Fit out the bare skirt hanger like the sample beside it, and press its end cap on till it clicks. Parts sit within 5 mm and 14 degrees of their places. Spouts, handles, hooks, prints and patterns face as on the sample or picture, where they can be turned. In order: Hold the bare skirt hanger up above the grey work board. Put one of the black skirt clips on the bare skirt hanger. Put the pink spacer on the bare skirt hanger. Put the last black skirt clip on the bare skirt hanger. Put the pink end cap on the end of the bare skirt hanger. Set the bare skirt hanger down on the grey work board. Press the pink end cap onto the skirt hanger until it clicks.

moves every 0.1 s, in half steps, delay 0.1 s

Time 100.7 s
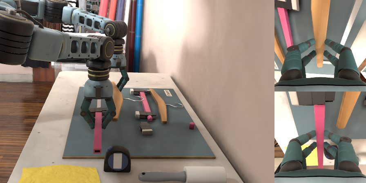C518 R478598479501600500600499508014t519484630i519515631m481515631r481484631e438527415 L485597563501600497402500480021t519518631i519481631m481483631r481516631e419532604

hold
R497498508
R496498519
R494498537
R492498553
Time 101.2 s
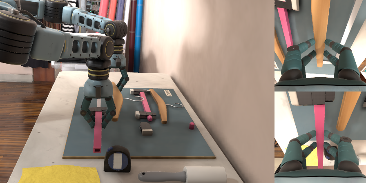C518 R478598482501600500600499508014t519484630i519515631m481515631r481484631e440527416 L485597563501600497402500480021t519518631i519481631m481483631r481516631e419532604

R490496574
R490496588
R489496600
R488498606
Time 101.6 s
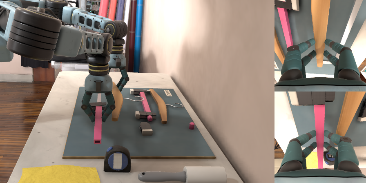C518 R476598495501600500600499508014t519484630i519515631m481515631r481484631e454526424 L485597563501600497402500480021t519518631i519481631m481483631r481516631e419532604

R486498608e594488586
R486498608e585488595
R488496606e576488598
R488496602e564490597
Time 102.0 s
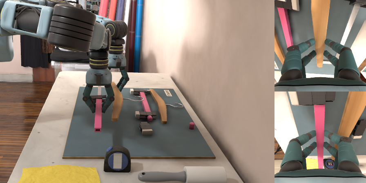C518 R475598514501600499600499508014t519484630i519515631m481515631r481484631e469524440 L485597563501600497402500480021t519518631i519481631m481483631r481516631e419532604

R490496590
R491498576
R492498553
R494498537
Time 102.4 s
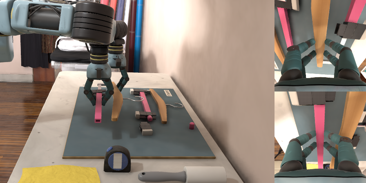C518 R473598527501600500600499508014t519484630i519515631m481515631r481484631e476523454 L485597563501600497402500480021t519518631i519481631m481483631r481516631e419532604

hold
R497498508
hold
hold
Rt500508497i500485494m500485494r500516494
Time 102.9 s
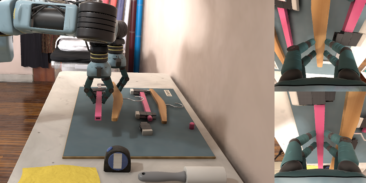C518 R473598530501600500600499508016t519483630i519515631m481516631r481484631e477523456 L485597563501600497402500480021t519518631i519481631m481483630r481516631e419532604

Rt500503499i500495498m500495498r500505498
Rt500499500i500501500m500501500r500499500
Rt500497500i500503500m500503500r500497500
Rt500495500i500505500m500505500r500495500
Rt500486501i500515500m500515500r500486500
Rt500489501i500513500m500513500r500488500
Ri500509500m500509500r500492500
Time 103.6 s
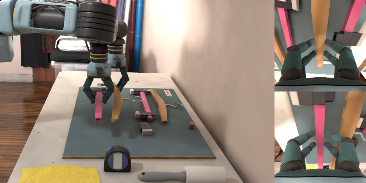C518 R473598530501600500600499508034t519474631i519524631m481524631r481475632e477523456 L485597563501600497402500480021t519518631i519481631m481483630r481516631e419532604

hold
hold
hold
R497494494
R496488486 L496496500496500500500
